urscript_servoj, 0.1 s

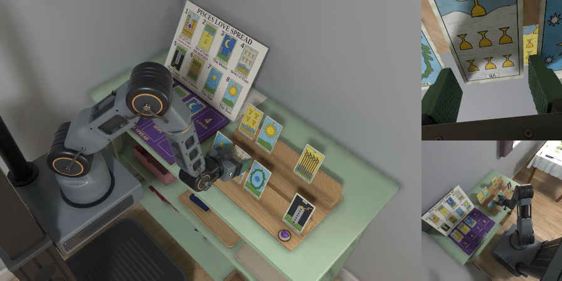R joints 45 40 131 -48 -62 6, 462 -226 111, 93 -1 -36, 0 100 -2, 73. Torso joints 522. Base. Camera -141 -736 1121, 45 47 -76, 72 -69 0
servoj([0.7818, 0.6930, 2.2810, -0.8293, -1.0886, 0.1123])
rq_move(57)
set_torso([0.522])
set_base([0.000, 0.000, 0.0000])

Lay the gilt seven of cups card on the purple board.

servoj([0.7739, 0.7001, 2.2675, -0.8285, -1.0833, 0.1304])
set_base([0.000, 0.000, 0.0006])
